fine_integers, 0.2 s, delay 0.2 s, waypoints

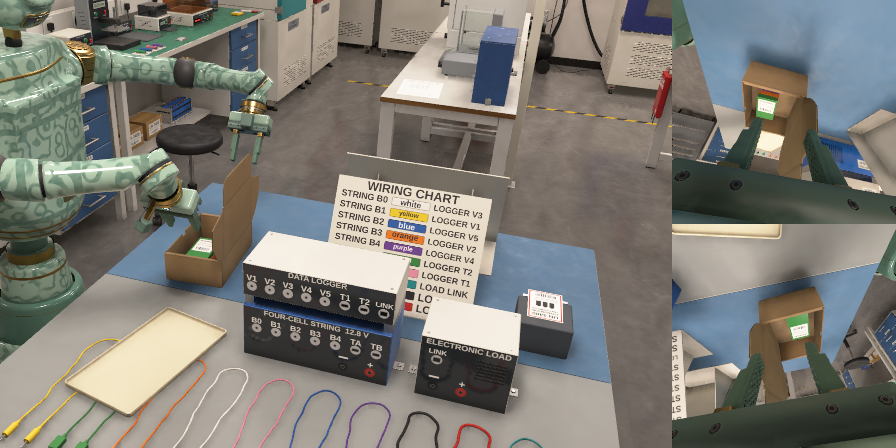R 560 -204 216, -1 57 -82, -100 1 2, 50. L 561 194 216, 0 -58 -82, 100 2 -1, 50. Base. Camera 1114 -1379 893, -16 87 -46, 98 21 5
55966,-20375,21588,-18662,18938,6106,4998,56087,19386,21643,18431,18965,-6011,5011,0,0,0

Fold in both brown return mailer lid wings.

60839,-17635,18074,-18834,18710,5933,3420,60716,16938,18186,18547,18776,-5889,3411,7,-43,3
